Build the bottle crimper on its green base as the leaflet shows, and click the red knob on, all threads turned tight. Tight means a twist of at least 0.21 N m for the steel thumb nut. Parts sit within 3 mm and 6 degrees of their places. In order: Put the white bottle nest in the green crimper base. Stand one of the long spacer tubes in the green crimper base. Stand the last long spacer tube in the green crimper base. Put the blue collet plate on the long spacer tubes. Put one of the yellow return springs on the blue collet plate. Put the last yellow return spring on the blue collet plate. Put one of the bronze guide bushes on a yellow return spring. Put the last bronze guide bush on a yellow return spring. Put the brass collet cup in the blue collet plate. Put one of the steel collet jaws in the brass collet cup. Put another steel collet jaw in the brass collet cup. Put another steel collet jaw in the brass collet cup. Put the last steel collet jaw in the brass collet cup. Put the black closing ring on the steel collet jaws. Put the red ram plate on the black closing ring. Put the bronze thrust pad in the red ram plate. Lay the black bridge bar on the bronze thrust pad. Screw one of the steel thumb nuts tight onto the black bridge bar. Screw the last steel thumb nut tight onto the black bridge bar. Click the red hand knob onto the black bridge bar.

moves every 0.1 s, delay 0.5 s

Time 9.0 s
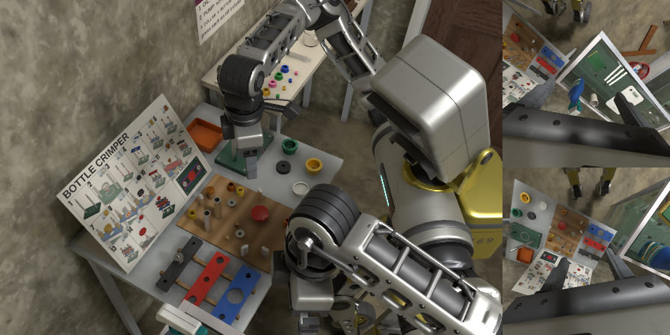C552 R503687402506600501517500401068e535634462 L519666321492600500503500400110e581632282

R519548529505482493500e493521513 L498492533500500506500e483495512
R519548529505481493500e492521510 L498492532501500505500e486493515
R519548529505481493500e491521507 L499493528501500504500e487494514
R519548529506482494500e491521505 L500494522501500503500e483500509
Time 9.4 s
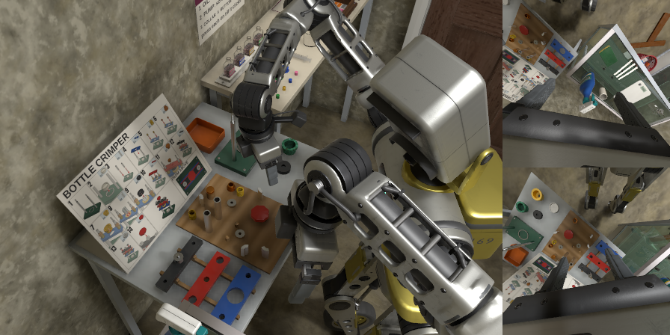C552 R512708414515599507541500409068e533643474 L518663336481598499503499400110e576630285

R518548529506482495500e489526505 L499497512e486503504
R517547529506482495500e489536508
R517547529506483496500e490544510 L500500500
R517548530506484497500e495550514
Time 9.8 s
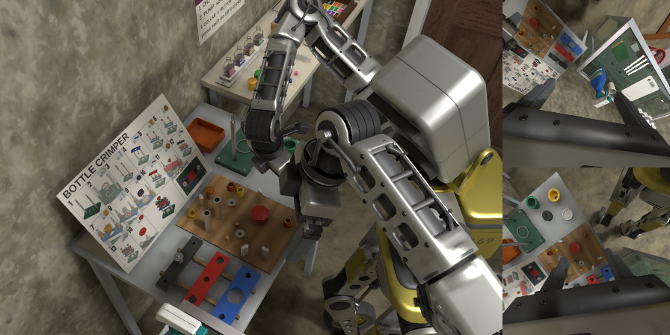C552 R521730427522596519566500425068e530652480 L517659350472596499503500400110e569628291

R516548530506485498500e500552514
R514547529506486498500e504551513
R512542526505488498500e509544512
R510537522504491499500e510535510
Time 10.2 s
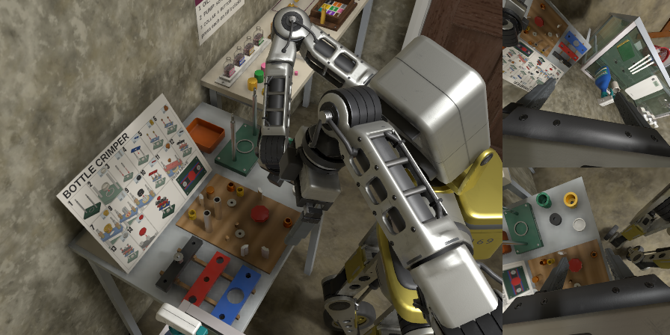C552 R529751440523591534584500446068e526665483 L517658355471596500503501400110e564628293

R507528517502494500500e511526508
R504519512502496500500e509518507
R502510506e505510503
hold
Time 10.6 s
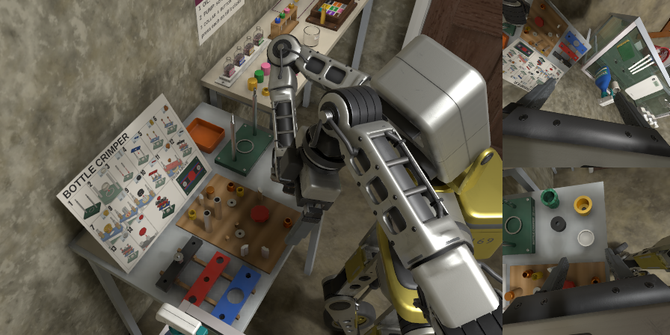C552 R536772453518587547594500465068e525687489 L517658355471596500503501400110e564628293

hold
hold
R502512507e509510507
R504524514499500500500e516517510
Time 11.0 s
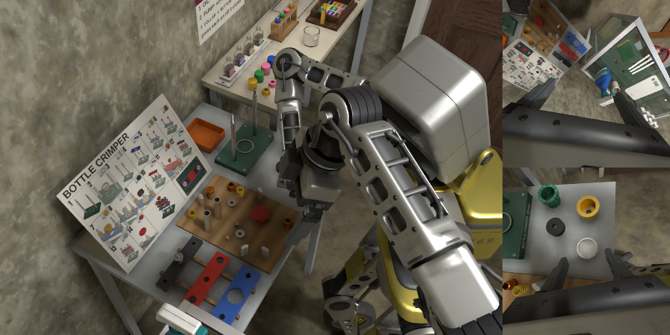C552 R539783459514585551596500474068e530699493 L517658355471596500503501400110e564628293

R505526516e518517511
R504521513e514513508
R502512507e508508504
hold
hold
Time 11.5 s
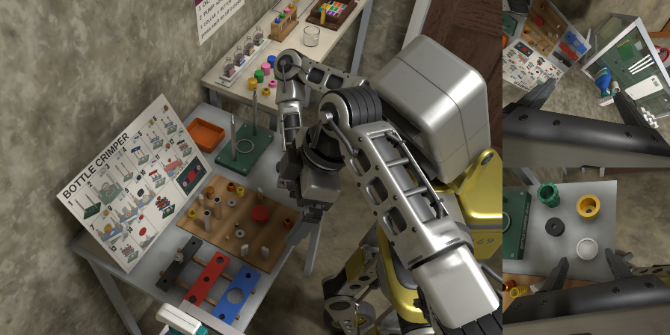C552 R539786461514585551596500474068e532702494 L517658354471596500503501400110e564628293

R500499500500500500470
hold
R500500500
hold
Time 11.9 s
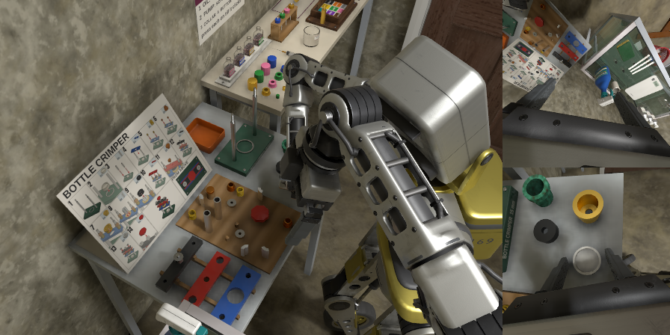C552 R541794466514585551596500473068e537708498 L517658355471596500503501400110e564628293

hold
hold
R497493502500498500500
R492486507500494501500
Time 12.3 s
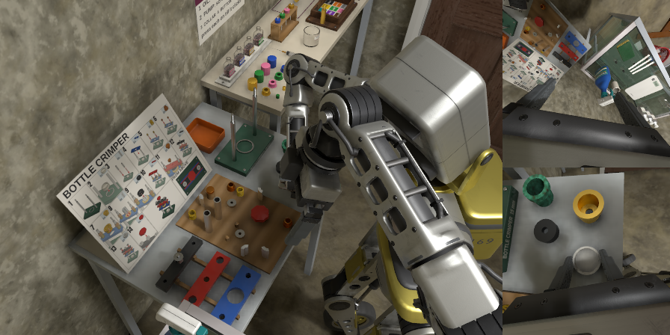C552 R541794466514585551596500473049e538708498 L517658355471596500503501400110e564628293

R481486519500486501500e515487514
R470488530501478500500e523485520
R464491535501471500500e530487521
R462494536500467500500e536488521
R462495535500465500500e539489519
R463495533501464501500
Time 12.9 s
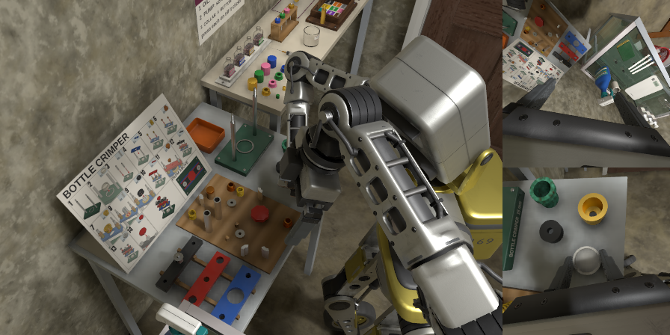C552 R540792467513585551597500476049e539705500 L517658355471596500503501400110e564628293

R464496532501464501500
R463496532500465500500
R465497532500468500500
R467497530500473501500
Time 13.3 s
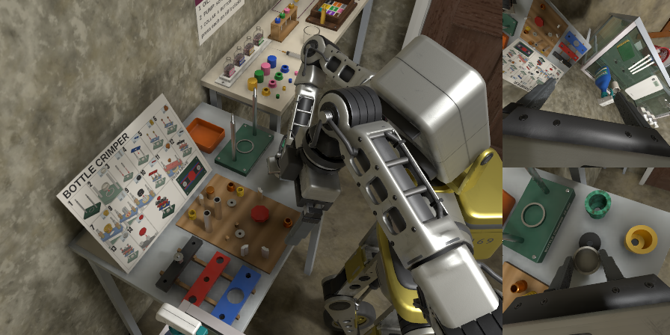C552 R525788482490585552598500518049e551699509 L517658355471596500503501400110e564628293

R474498523500481501500
R482498516500488500500
R491499508
hold
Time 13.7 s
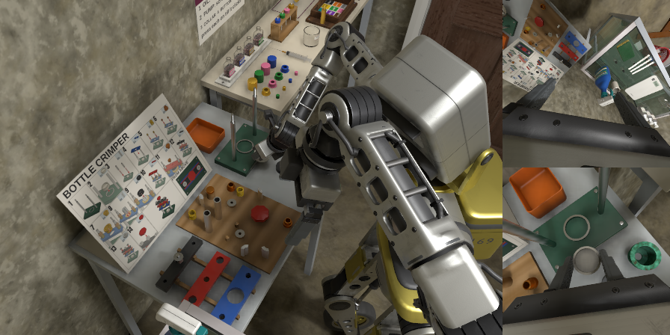C552 R508786496465585540575500566049e567694514 L517658355471596500503501400110e564628293

R500500500
hold
hold
R501503499
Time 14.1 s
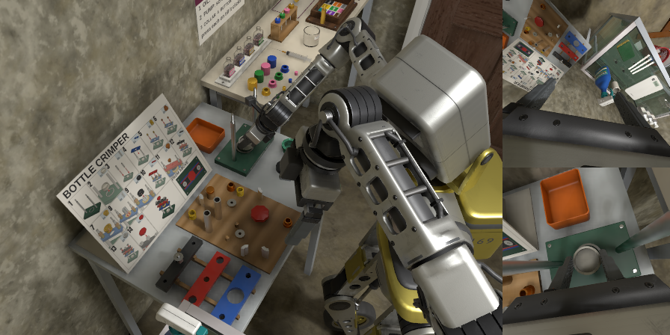C552 R497785507454585527552500586049e573693516 L517658355471596500503501400110e564628293

R501506499
R501508499
R501509499
R500508500
R500506500
R500504500
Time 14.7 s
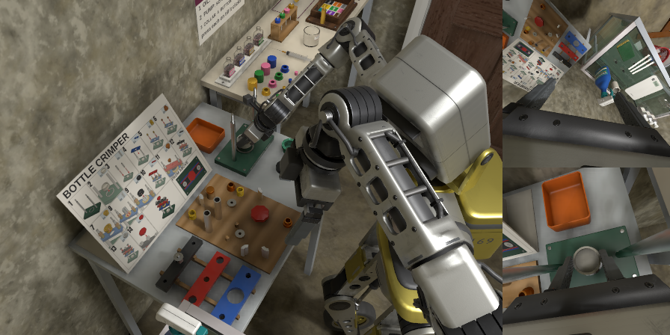C552 R496785508454585527551500586049e572693515 L517658355471596500503501400110e564628293

R500501500500499500500
hold
hold
R500501500500500500513
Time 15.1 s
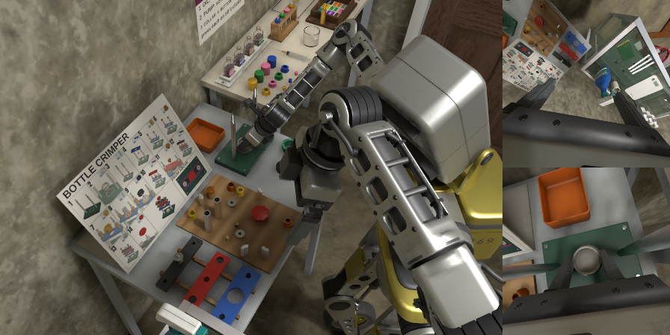C552 R496788507454585527551500586049e570694515 L517658355471596500503501400110e564628293

hold
hold
hold
R503493498
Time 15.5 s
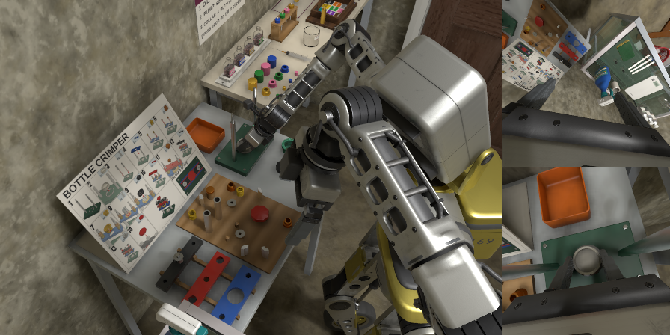C552 R496790507454585527550500586049e570694515 L517658355471596500503501400110e564628293

R509481494
R512469485501500501500
R511461474
R505461465501500502500
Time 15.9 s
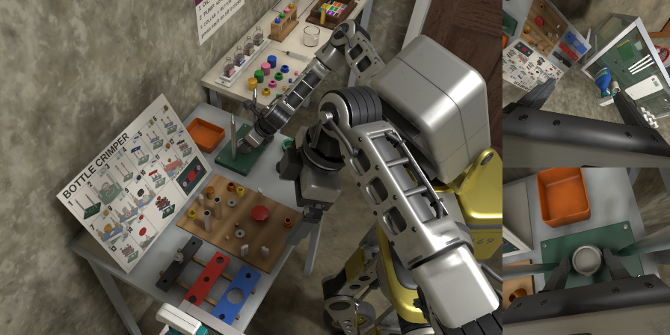C552 R496790507454585527550500586062e569694515 L517658355471596500503501400110e564628293

R496468458501500503500
R488478451502500503500
R485488447502500502500
R485494444502500502500e440505486
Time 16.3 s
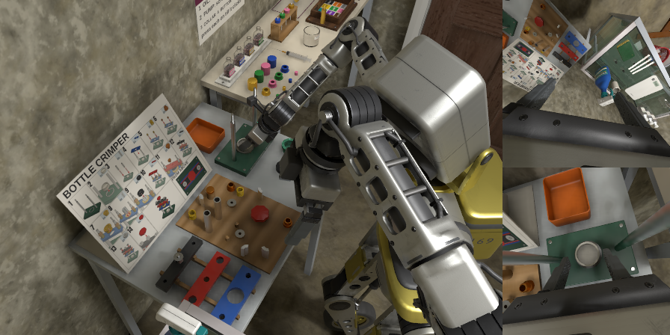C552 R500782504453584527550500586062e576692516 L517658355471596500503501400110e564628293

R485498443501500503500e435505477
R484500444501500503500
R484502444502500503500
R486502447
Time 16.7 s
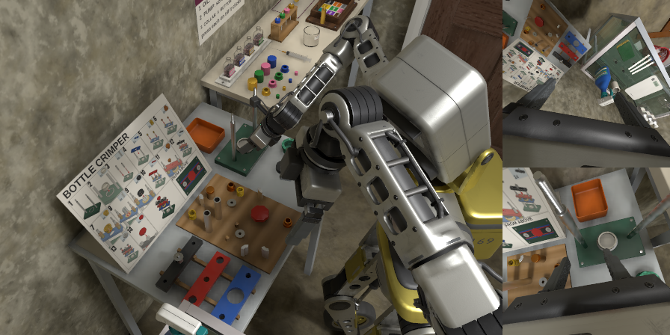C552 R499768486450582529550500586062e573692516 L517658355471596500503501400110e564628293

R488503453501499502500
R490503462
R493502472500500501500
R495501483
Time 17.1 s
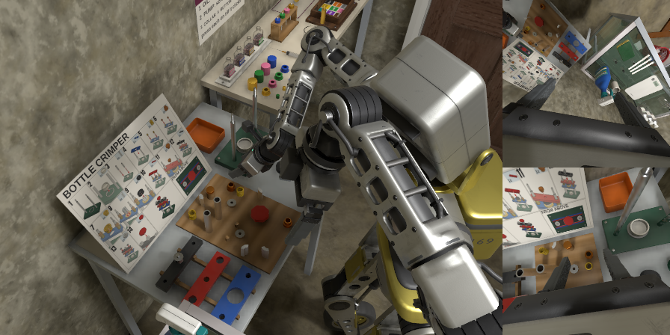C552 R492766461447579531550500586062e545695506 L517658355471596500503501400110e564628293

hold
hold
hold
R500500500
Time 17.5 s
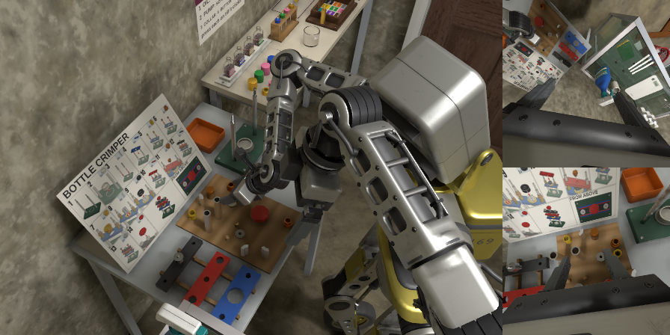C552 R487767442445577532550500587062e527700490 L517658355471596500503501400110e564628293

R499501500500500500475
R495507503
R491514507
R488518509
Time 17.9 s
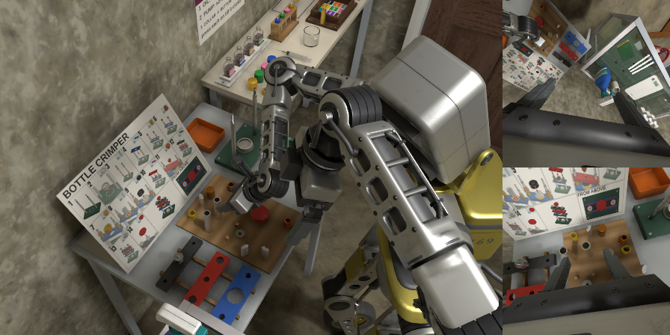C552 R485768436444576532550500586062e524702486 L517658355471596500503501400110e564628293

R486519508
R488516506
R491511504500499500500e499499499
R496506502e499498499
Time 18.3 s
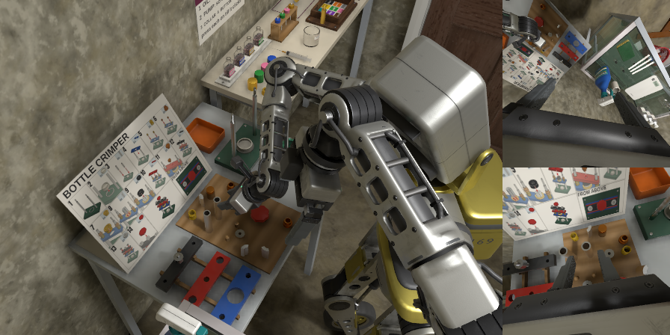C552 R484769436444576532550500586037e524702486 L517658355471596500503501400110e564628293

R499501501
hold
hold
R500500500500500500473
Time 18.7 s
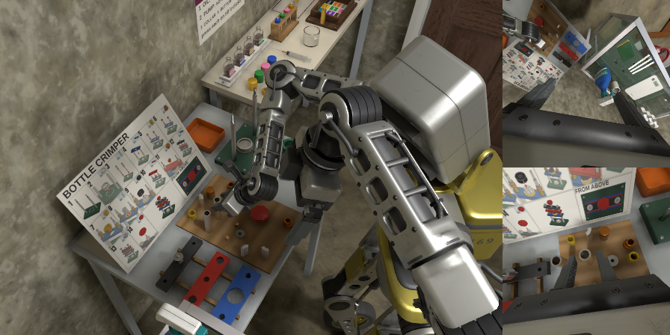C552 R479777440444576533550500586037e525705486 L517658355471596500503501400110e564628293

hold
hold
hold
hold
hold
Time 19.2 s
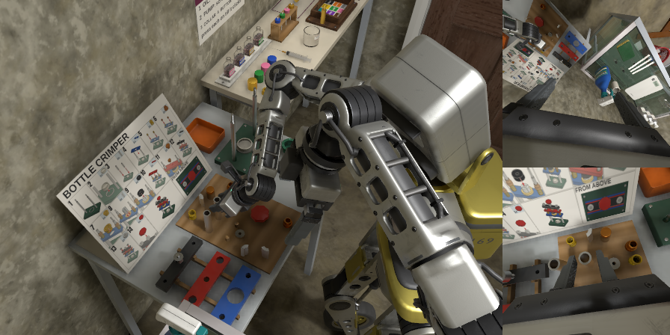C552 R478778441444576532550500587037e524704486 L517658355471596500503501400110e564628293

R500491500
R500480500
R500467504500502500500
R502459511500503500500
R504453520500504500500
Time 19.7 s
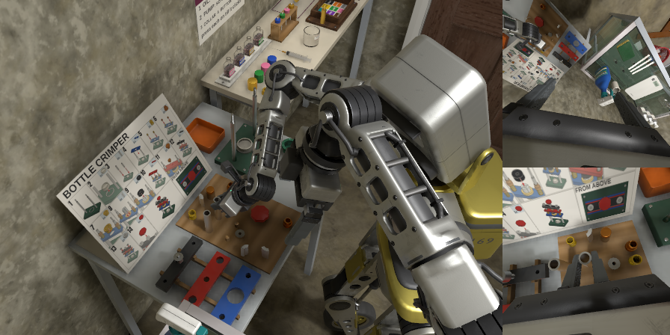C552 R478778441444576532550500587020e524704486 L517658355471596500503501400110e564628293

R506451529500506500500
R507452535500507500500
R508454539500507500500
R509457542500507500500
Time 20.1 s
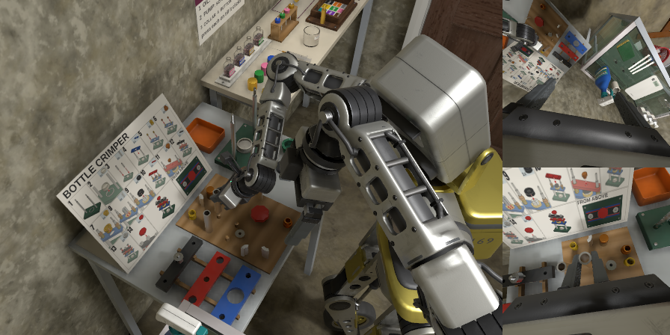C552 R478768442445577533551500586020e525700488 L517658355471596500503501400110e564628293

R509460544501507500500
R509463546501507500500
R510467548500506500500
R510474546500505500500
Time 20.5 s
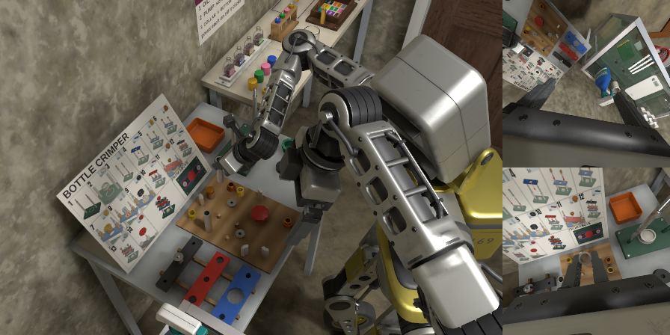C552 R481746455448577537558500581020e534690499 L517658355471596500503501400110e564628293

R508481542501504500500
R506489533501503500500
R504494523500502500500
R502497512
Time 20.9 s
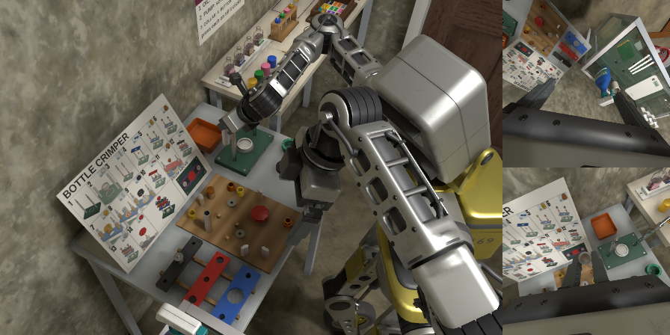C552 R485729475452577542566500575020e551685509 L517658355471596500503501400110e564628293

hold
hold
hold
hold
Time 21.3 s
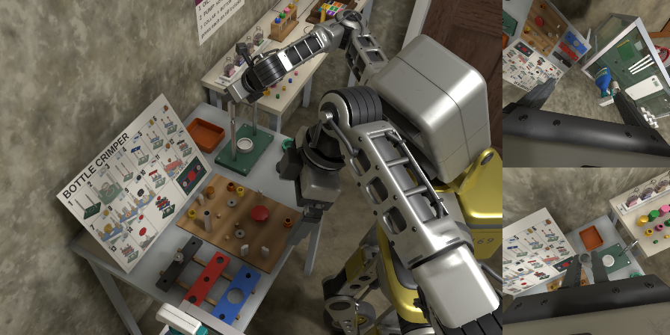C552 R488722490454577545570500572020e566686514 L517658355471596500503501400110e564628293

R500503500
R499507500
R499511500
R500514500
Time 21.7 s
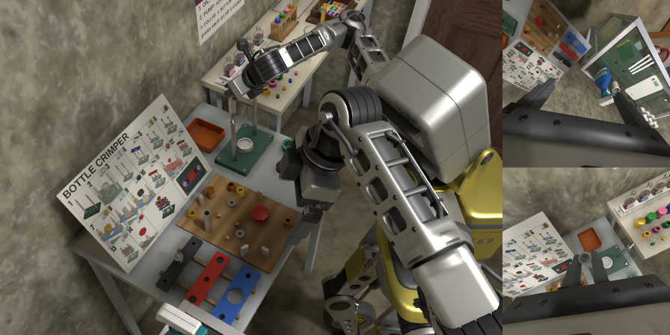C552 R489721494454577545570500571020e569686515 L517658355471596500503501400110e564628293

R501523499
R500530500
R500534500
R500535500
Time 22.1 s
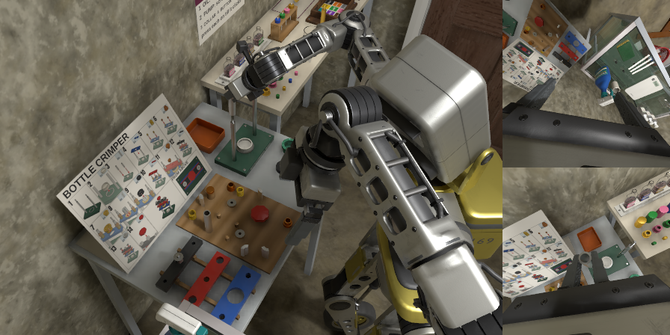C552 R488723494454577545571500571020e569686515 L517658355471596500503501400110e564628293

R500534500
R500534500
R500534500e490502498
R500534500
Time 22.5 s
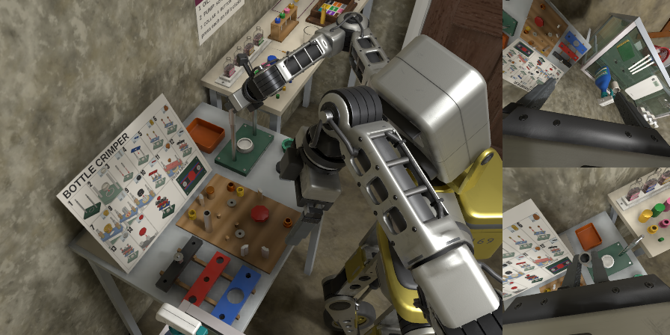C552 R488734493454577545571500571020e569688515 L517658355471596500503501400110e564628293

R500534499
R500535500
R500533500
R500532500
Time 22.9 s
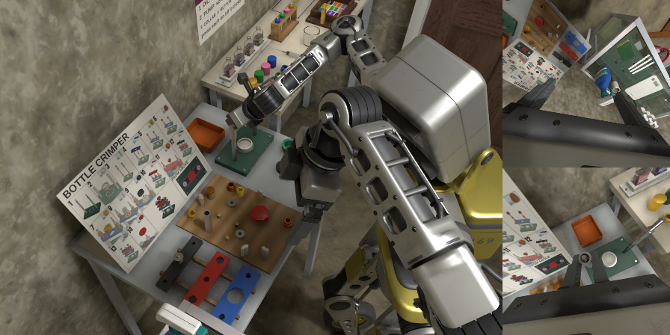C552 R488750494454577545570500571020e567690515 L517658355471596500503501400110e564628293

R500526500
R500518500
R500509500
Re496497499
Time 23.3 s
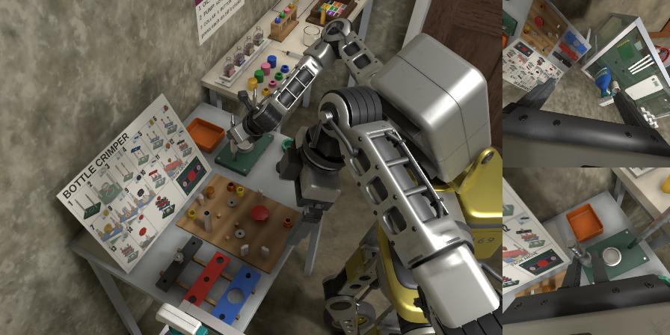C552 R488765493454577545570500571020e562692513 L517658355471596500503501400110e564627293

R500501500
hold
hold
R500501500500500500517
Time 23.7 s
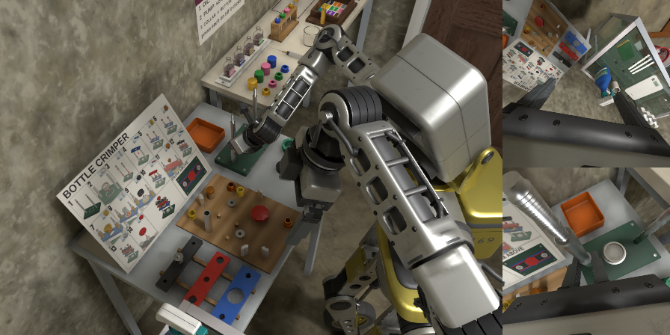C552 R488775493454577545570500571020e558695512 L517658355471596500503501400110e564627293

hold
hold
hold
R501498499
R506491494
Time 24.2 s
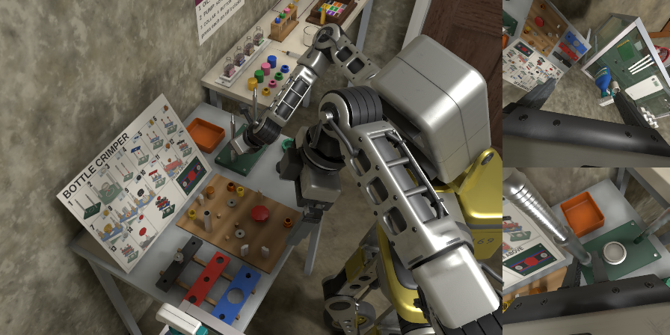C552 R488775493454577545571500571020e557694511 L517658355471596500503501400110e564628293

R510483489
R508484484
R503488477
R496493464
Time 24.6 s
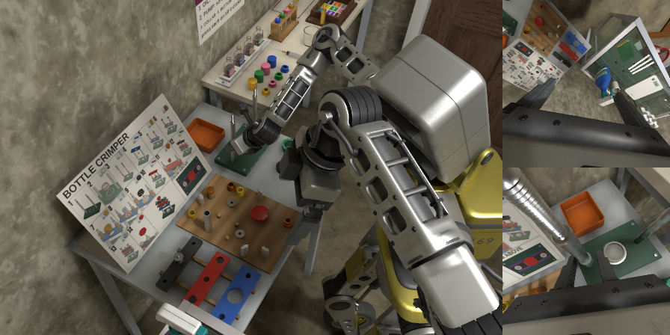C552 R488776494454577545571500571037e557695511 L517658355471596500503501400110e564628293

R492496453
R489498446
R488498444
R487499444e453507462
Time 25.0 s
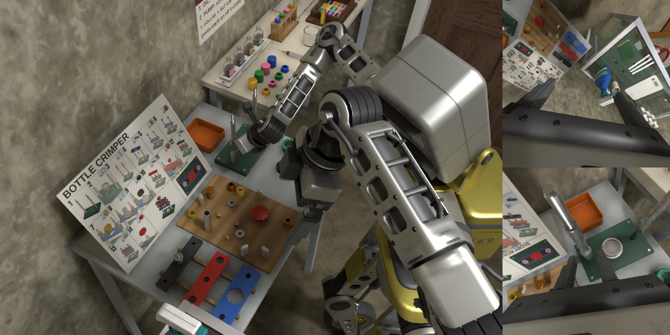C552 R492770489454577545571500571037e558694512 L517658355471596500503501400110e564628293

R487500444
R486500444
R487501445
R488501451
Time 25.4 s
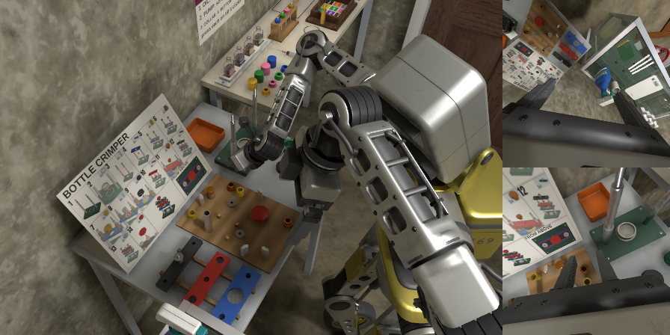C552 R489768470454577545570500571037e543696504 L517658355471596500503501400110e564627293

R490501458
R492501468
R494500478
R497500489
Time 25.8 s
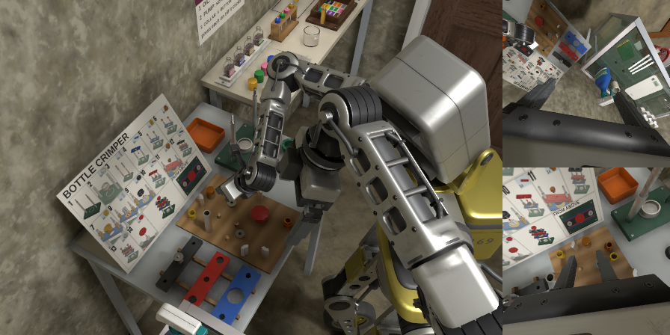C552 R483768445454576546571500571037e524701486 L517658355471596500503501400110e564628293

hold
hold
hold
R496507505
